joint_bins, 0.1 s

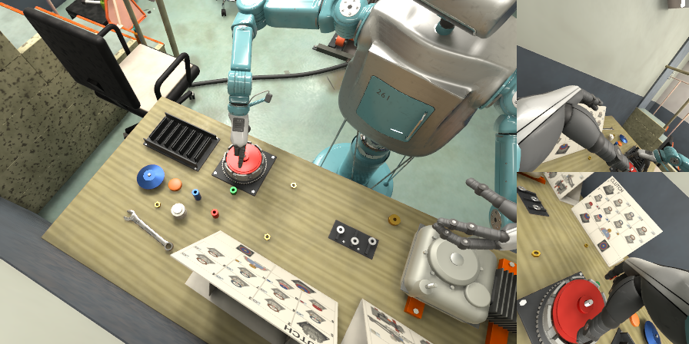R joints 70 73 -70 112 74 -49 9, 499 -309 127, -1 0 -100, 86 52 -1, 71, tips 15 -12 123, 15 106 123, 6 43 77. L joints 53 34 12 112 91 -85 61, 481 213 464, -8 -96 -26, -99 10 -7, 96, tips 15 12 123, 21 -106 124, 4 -106 125. Torso joints 262. Base. Camera 855 53 977, -34 -28 -90, -63 78 -1

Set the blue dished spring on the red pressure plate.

128 128 128 128 128 128 128 189 128 128 128 128 128 128 128 128 128 128 128 128 128 128 128 128 255 128 128 128 128 128 128 128 130 128 128 128 128 128
